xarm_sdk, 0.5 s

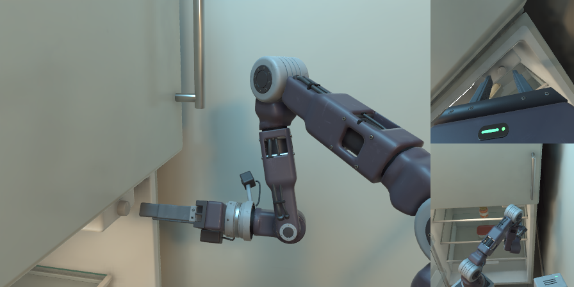R 584 162 1001, 71 71 0, 62 -62 -48, 54. Camera -76 429 1304, 83 -51 -24, -52 -85 0
arm.set_servo_cartesian([584.1, 161.6, 1000.7, -90.2, -61.0, -44.9])
arm.set_gripper_position(420)

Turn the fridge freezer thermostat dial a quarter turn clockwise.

arm.set_servo_cartesian([615.1, 193.1, 1002.7, -89.6, -60.5, -45.4])
